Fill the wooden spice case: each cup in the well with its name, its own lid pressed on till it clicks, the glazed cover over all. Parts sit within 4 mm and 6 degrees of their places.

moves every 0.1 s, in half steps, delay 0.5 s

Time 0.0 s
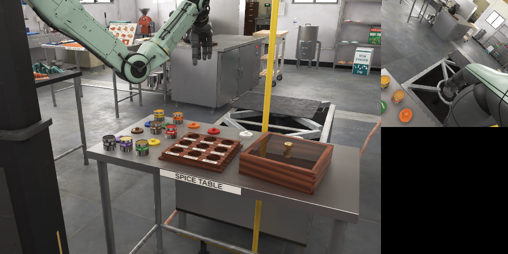C521 R507556598500600500521500598115t519487648i527625649m505626650r484626645e450551529

hold
B500500498
B500500494
B500500489
B500500483
B500500477
R502500499 B500500472
B500500467
B500500462
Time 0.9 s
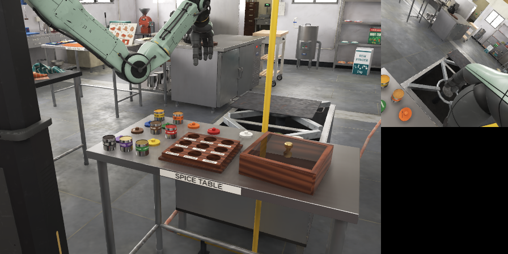C521 R509556597500600500522500598115t519487648i527625649m505626650r484626645e451551528

B500500457
R500498498 B500500453
B500500449
B500500446
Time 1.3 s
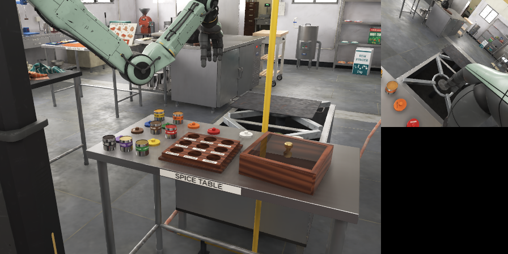C521 R518556587500600500529500596115t519487648i527625649m505626650r484626645e455551524

B500500442
B500500439
B500500437
B500500435
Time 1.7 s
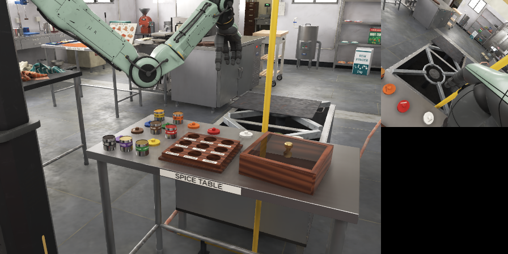C521 R534556568500600500542500591115t519487648i527625649m505626650r484626645e462551515

B500500433
R499500498 B500500432
B500500431
R500500500 B500500431
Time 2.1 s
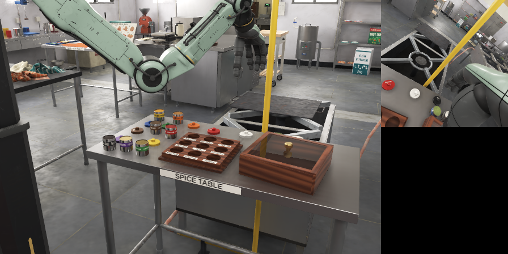C521 R549556540500600500558500582115t519487648i527625649m505626650r484626645e469551500

B500500431
B500500432
B500500433
B500500435
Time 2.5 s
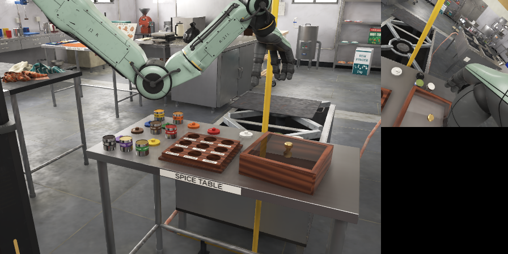C521 R561556504500600500573500568115t519487648i527625649m505626650r484626645e474551483

B500500437
B500500440
B500500443
B500500446
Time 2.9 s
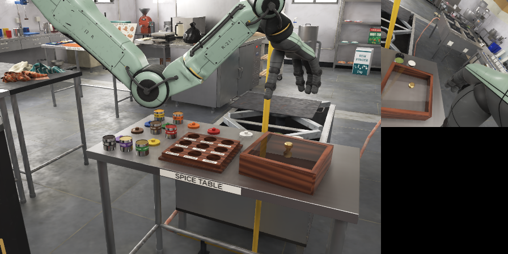C521 R565556466500600500586500551115t519487648i527625649m505626650r484626645e475551464

R500500502 B500500450
B500500454
B500500458
B500500463
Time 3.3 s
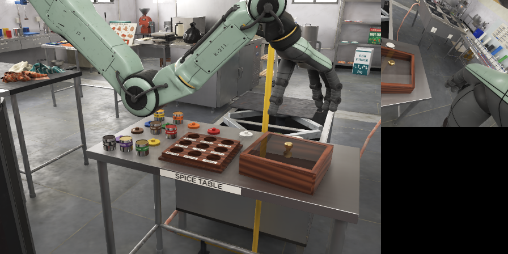C521 R561556432500600500594500534115t519487648i527625649m505626650r484626645e473551446

B500500468
B500500473
R501500502 B500500478
B500500483
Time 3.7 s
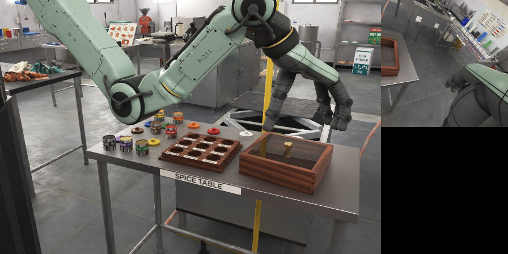C521 R553556404500600500598500518115t519487648i527625649m505626650r484626645e467551431

R501500504 B500500489
hold
hold
B502500500
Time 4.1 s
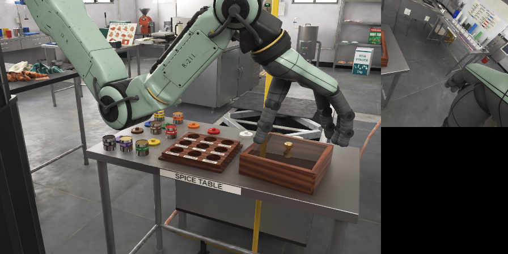C521 R547556391500600500600500510115t519487648i527625649m505626650r484626645e464551425

B503500500
B505500500
B506500500
B507500500
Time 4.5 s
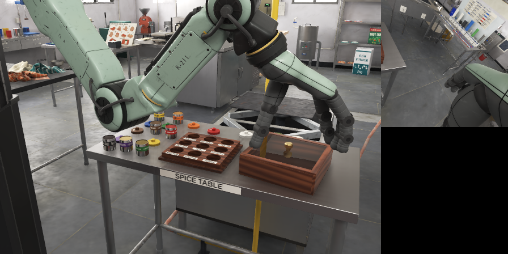C521 R545556387500600500600500507115t519487648i527625649m505626650r484626645e463551422

B508500500
B509500500
B510500500
B510500500
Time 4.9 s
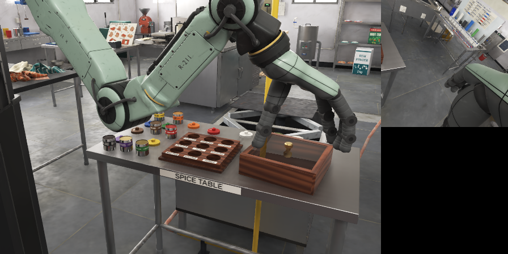C521 R547556387500600500600500507115t519487648i527625649m505626650r484626645e464551422

B510500500
B510500500
B510500500
B509500500
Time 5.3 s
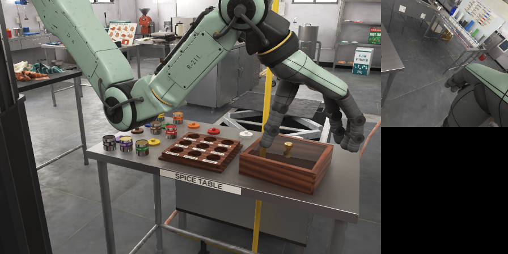C521 R550556387500600500600500507115t519487648i527625649m505626650r484626645e467551423

B509500500
B508500500
B506500500
B505500500
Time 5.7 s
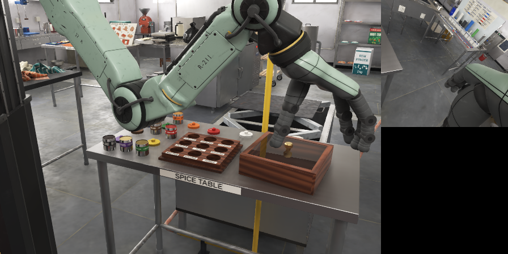C521 R555556387500600500600500507115t519487648i527625649m505626650r484626645e472551423

B504500500
B503500500
hold
hold
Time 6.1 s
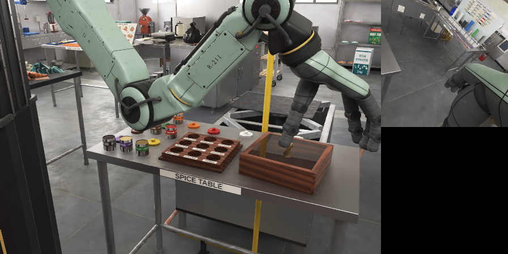C521 R559556388500600500600500507115t519487648i527625649m505626650r484626645e476551423

hold
hold
hold
hold
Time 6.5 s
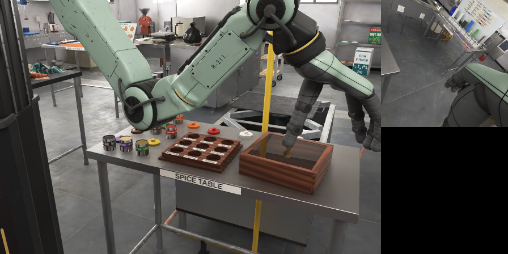C521 R560556388500600500600500507115t519487648i527625649m505626650r484626645e478551423

hold
hold
hold
hold
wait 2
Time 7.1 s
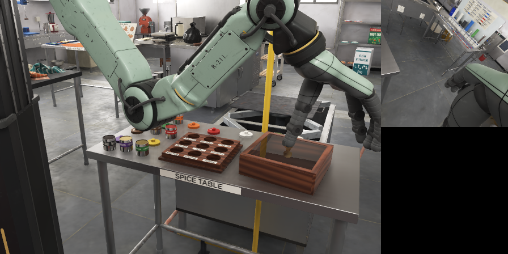C521 R560556388500600500600500507115t519487648i527625649m505626650r484626645e478551423

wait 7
Rr500499500
Ri501500500m501500500r500479501
Ri503500500m502500500r500444487
Rm503500500r502427452
Rr503450440
Rr502480454
hold
Rr501499492
R501500504t500501500i500496501m500499500r500501495
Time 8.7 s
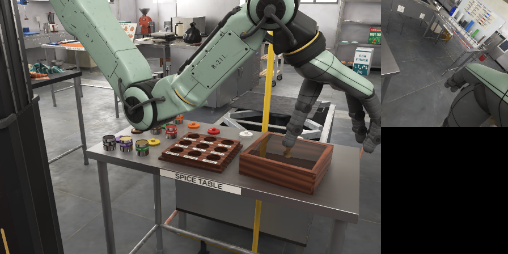C521 R560556388500600500600500507115t519487648i529625649m506626650r483599645e478551423

R507506532t500505501i500493501m500495500r500501497
R515512565t500508501i501490501m500492500
R521518591500498500500t500510501i501490500m500490500
R524520605t500510500i500490499m500489500
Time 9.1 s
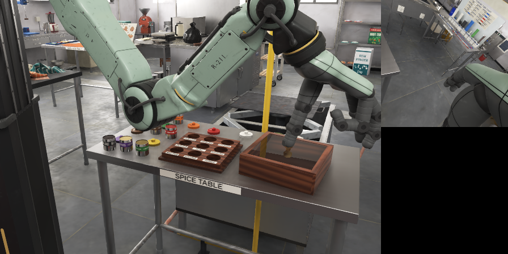C521 R560556388500600500600500507115t519487647i530625649m508626650r486548584e478551423

R526520607500498500500t500510500i500490500m500489500
R524518605t500510500i500490500m500489500
R525520603500498500500t500511500i500495500m500489500
R524520605t500505500i500496500m500495500
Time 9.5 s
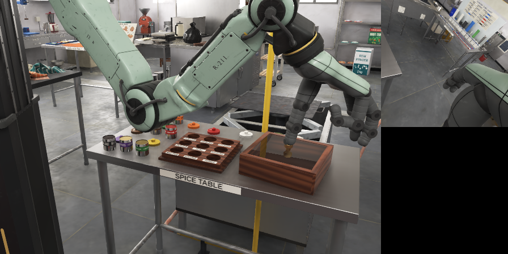C521 R562557395500600500600500507108t520492648i530617650m508621650r486549580e478554428

R524520606502498500500t500504500i500498500m500496500
R526518605i500498500
R526520605500498500500t500511500i500494500m500494499r500500498
R524520605t500501500i500499500m500499500r500499500
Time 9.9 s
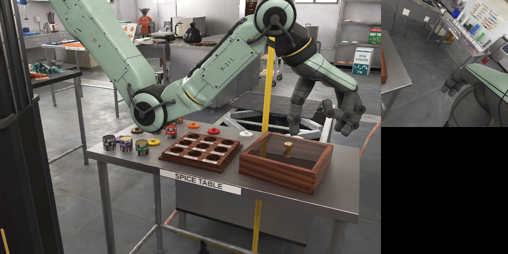C521 R569562421500600500600500508079t520506649i531602650m508605650r486549580e479560443

R524520605500498498500i500501500m500501500r500500501
R524520605r500500501
R524520605500498500500
R524518605500496500500
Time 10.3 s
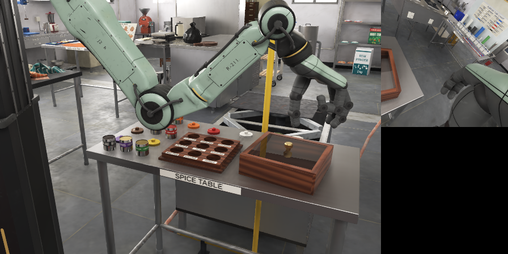C521 R574566441500600500600500509070t520511649i531600650m508600650r486549580e480562452

R524518605
R526518605
R524518605500498498500
R524520605
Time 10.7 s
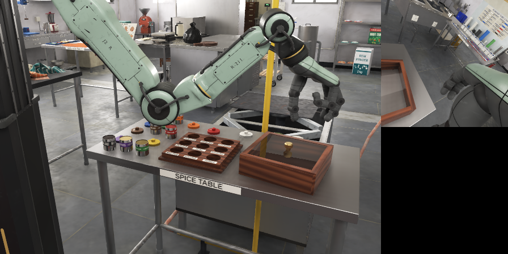C521 R580571464500600500599500511067t520513649i531599650m508599650r486548580e481563464

R524520605502498499500
R524518605
R524518605500498498500
R526518605
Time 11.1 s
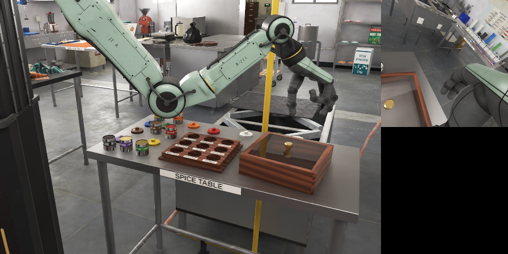C521 R586575487499600499599501512068t520512649i531599650m508600650r486548580e483561474

R526520605500498498500
R524520605
R525518603500498498500
R525516601
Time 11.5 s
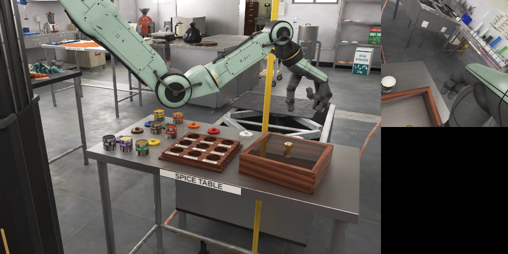C521 R592579511499600500599501513068t520512649i531599650m508600650r486548580e487557485

R521514585503498497500
R516510563
R509506531
R504500509
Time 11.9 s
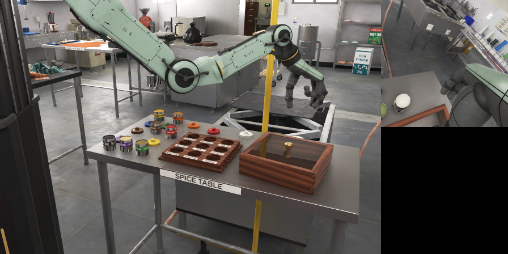C521 R598584534499600499599501515068t520512649i531599650m508600650r486548580e492549496

hold
hold
R500500498500500500500
hold
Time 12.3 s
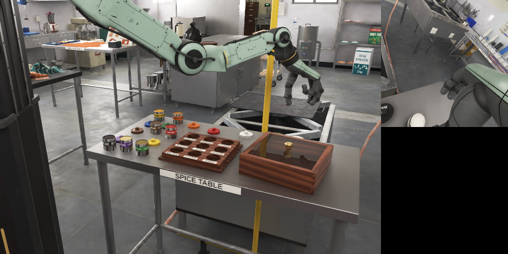C521 R603587553499600500599501516068t520512649i531599650m508600650r486548580e497538506

R500502498
R500512498e500514500
R500528498e500530500
R500544500e500540500
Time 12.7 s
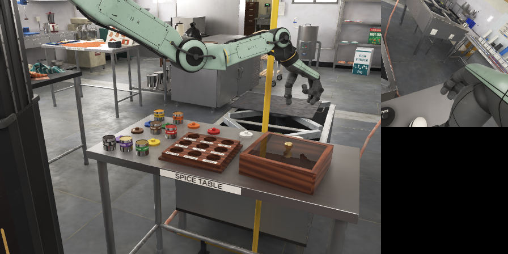C521 R603587554500600500599500516068t520512649i531599650m508600650r486548580e497537507

R500552500e500542500
R500546500e500542500
R500542500e500542500
R500540500e500542500
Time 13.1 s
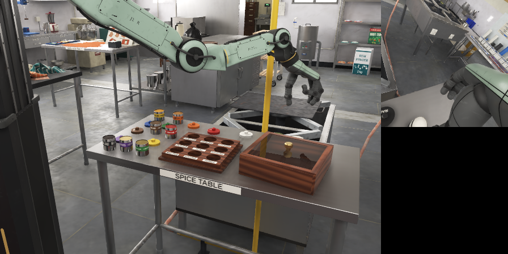C521 R603589554500600500599500516068t520512649i531599650m508600650r486548580e497538507

R500542500e500542500
R500540500e500542500
R500538500e500542500
R500530500e500540500
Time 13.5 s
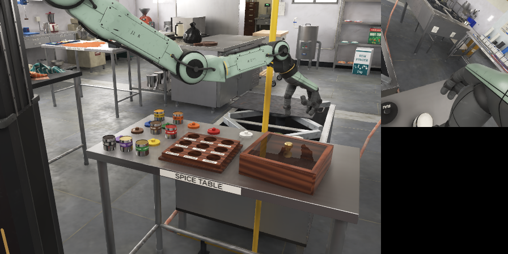C521 R603599554500600500599500516068t520512649i531599650m508600650r486548580e497547507

R500514500e500526500
R500502500
hold
hold
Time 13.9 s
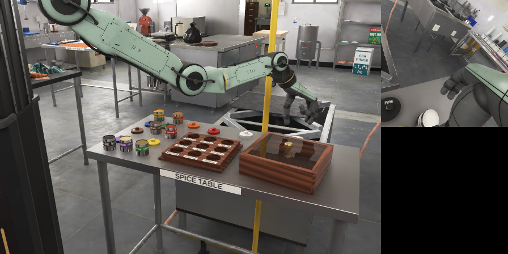C521 R603608554500600500599500516068t520512649i531599650m508600650r486548580e497557507

hold
R500512492
R500526484
R499546487
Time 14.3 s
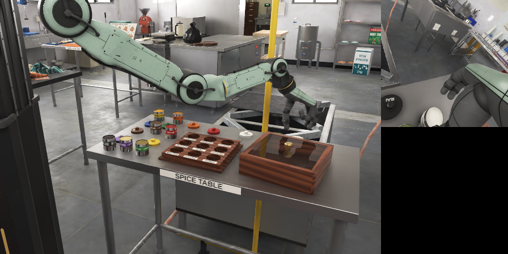C521 R603612554500600500599500516068t520512649i531599650m508600650r486548580e497562507

R499558496
R500554500
R502536500
R500516500
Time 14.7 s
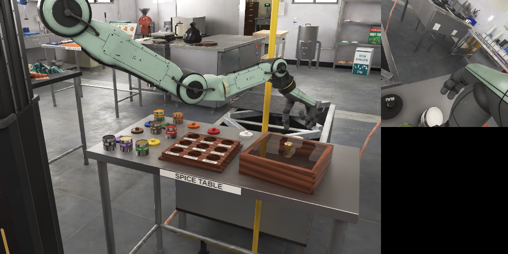C521 R603613554500600500599500516068t520512649i531599650m508600650r486548580e497563507

R498504500
hold
hold
Rt500502500i500498500m500498500
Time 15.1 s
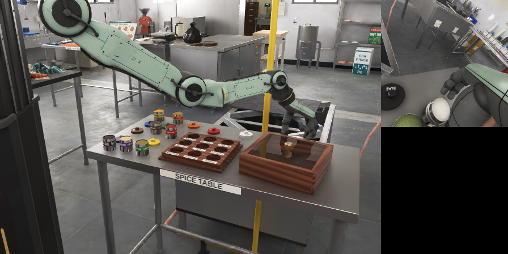C521 R603624552500600500599500516068t520512649i531599650m508600650r486548580e496564506

Rt500506500i500495500m500495500
Rt500509500i500492500m500492500
Rt500511500i500490500m500490500
Rt500511500i500489500m500489500
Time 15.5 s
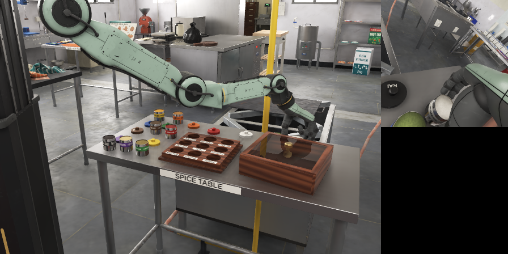C521 R603627552500600500599500516068t520512649i531599650m508600650r486548580e496564506

Rt500510500i500495500m500490500
Rt500498500i500499500m501500500
Rt500505499i499497499m500498499r500500499
Rt501513497i499493499m500495498r500500496
Rt502520496i499491498m499492497
